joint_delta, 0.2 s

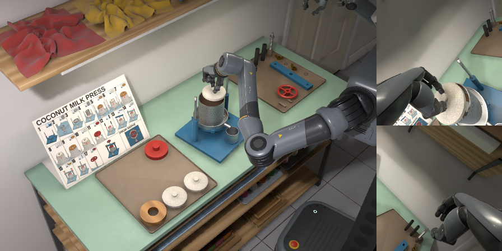R joints -12 61 33 137 57 -73 26, 490 -404 1162, 34 1 -94, 94 -1 34, 27, tips 17 25 123, 25 68 124, 6 68 125, -13 40 66. L joints 42 57 -37 114 51 -72 26, 619 165 1039, 7 7 -99, -89 46 -3, 8, tips 17 -28 123, 25 -60 125, 6 -45 63, -14 -43 56. Torso joints 684. Base. Camera -145 1377 2236, 42 -57 -70, -81 -59 0

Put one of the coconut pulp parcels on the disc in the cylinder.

R499499502503501499500501t500499500i500500500r500500500 L502477481469477523494492t504483495i499517493m500500500r500500500 B500500500
